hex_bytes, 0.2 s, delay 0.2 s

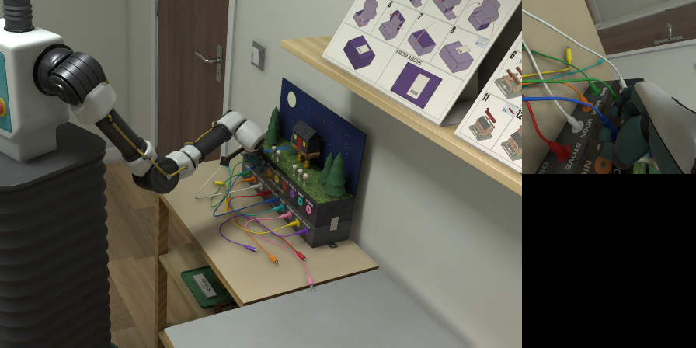R 68 963 1838, 48 83 27, -49 0 87, 9, tips 20 30 107, 18 63 108, 7 44 64, -10 42 57, -22 41 52. Base. Camera 1067, 4 47 88, 100 -8 0

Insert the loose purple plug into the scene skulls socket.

7F57E0769800800800E238008008008008008007F37FC8268017F18107F38027F8800800800
